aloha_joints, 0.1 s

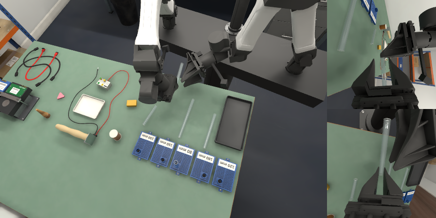R joints 24 41 72 71 70 10, 380 -83 91, -20 28 -94, -20 93 32, 13. L joints 65 28 142 -64 114 -85, 350 -54 95, 75 -61 -26, 18 -19 96, 38. Camera 711 137 731, -31 -30 -90, -51 85 -10
[1.127, 0.496, 2.487, -1.121, 1.996, -1.484, 0.51, 0.427, 0.714, 1.258, 1.245, 1.225, 0.179, 0.17]

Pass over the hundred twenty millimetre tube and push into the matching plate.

[1.137, 0.542, 2.409, -1.106, 1.997, -1.478, 0.50, 0.427, 0.714, 1.258, 1.245, 1.225, 0.179, 0.04]
